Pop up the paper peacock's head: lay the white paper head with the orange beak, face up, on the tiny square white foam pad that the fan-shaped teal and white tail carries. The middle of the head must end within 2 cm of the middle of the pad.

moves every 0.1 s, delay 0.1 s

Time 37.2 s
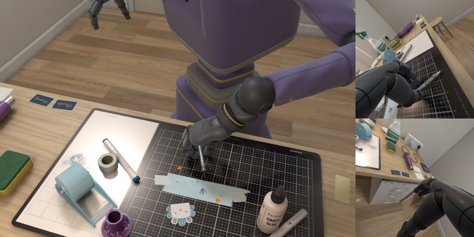C544 R447612469500600500412500452082t517489604i526592607m507592607e423566542 L510645369500600500600500508018t517477606i526443606m507443606e600594400

hold
Lt500502500
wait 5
L500497501
hold
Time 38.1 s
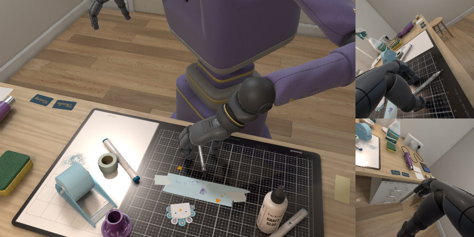C544 R447612469500600500412500452082t517489604i526592607m507592607e423566542 L510645369500600500600500508040t517488606i526432606m507432606e600594400

L501496501
L501496502
L501494502
L501490501
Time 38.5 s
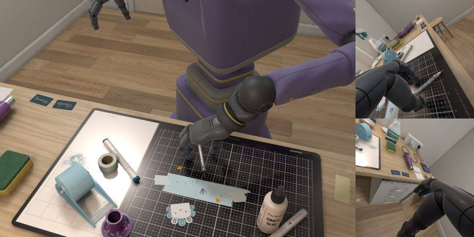C544 R447612469500600500412500452082t517489604i526592607m507592607e423566542 L510644369500600500600500508040t517488606i526432606m507432606e600594400

L501481502
L502470502
L503461503
L505455505
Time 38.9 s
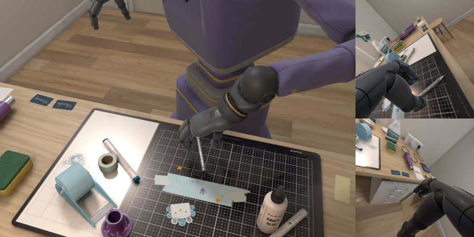C544 R447612469500600500412500452082t517489604i526592607m507592607e423566542 L510636369500600500600500508040t517488606i526432606m507432606e601593400

L507455506
L507459507e502493498
L506468506
L505479504
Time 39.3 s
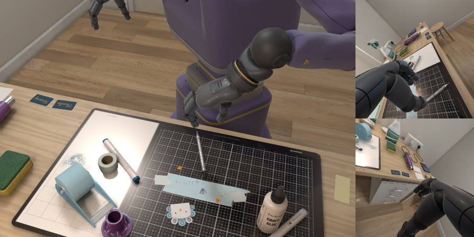C544 R447612469500600500412500452082t517489604i526592607m507592607e423566542 L513618371500600500600500508040t517488606i526432606m507432606e602591400

L503488503
L501494502
hold
hold
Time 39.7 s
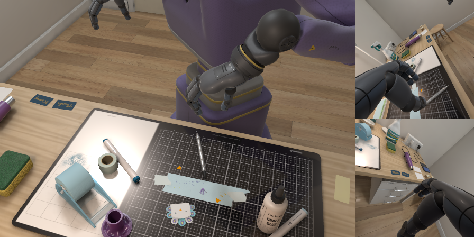C544 R447612469500600500412500452082t517489604i526592607m507592607e423566542 L514612372500600500600500508040t517488606i526432606m507432606e602590400

hold
hold
hold
hold
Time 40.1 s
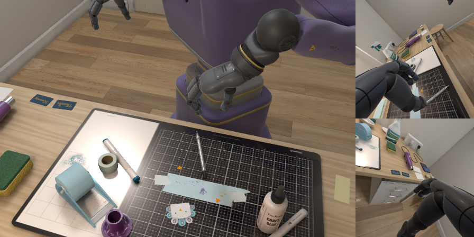C544 R447612469500600500412500452082t517489604i526592607m507592607e423566542 L514612372500600500600500508040t517488606i526432606m507432606e602590400

hold
hold
hold
hold
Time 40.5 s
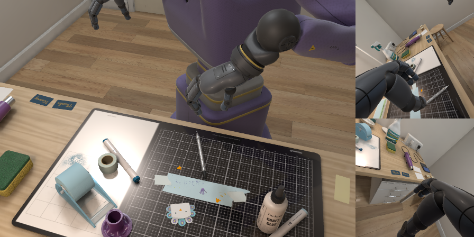C544 R447612469500600500412500452082t517489604i526592607m507592607e423566542 L514612372500600500600500508040t517488606i526432606m507432606e602590400

done
